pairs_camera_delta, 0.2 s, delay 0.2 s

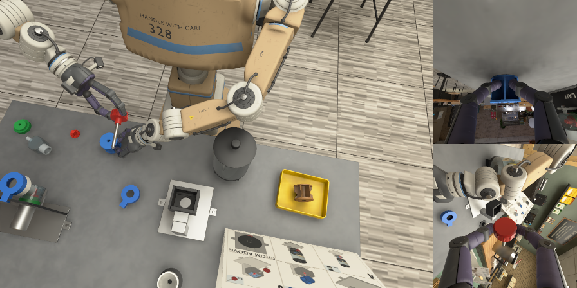R -246 -74 688, 69 67 26, 57 -28 -77, 32, tips 0 -25 145, 0 24 146. L -339 2 955, -74 17 65, -12 92 -38, 12, tips 0 15 146, 0 -14 146. Base. Camera 1740, 3 -37 -93

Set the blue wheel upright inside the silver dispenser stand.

R: position x=+0 y=+0 z=+0 grip=-15 thumb thumb_x=+0 thumb_y=+42 thumb_z=-24 index index_x=+0 index_y=-56 index_z=-44 | L: position x=+0 y=+0 z=+0 rotation rx=-0.1 ry=+0.0 rz=-0.1 grip=-10 thumb thumb_x=+0 thumb_y=-5 thumb_z=+0 index index_x=+0 index_y=+5 index_z=+0 | base forward=+0 left=+0 turn_left=+0.0
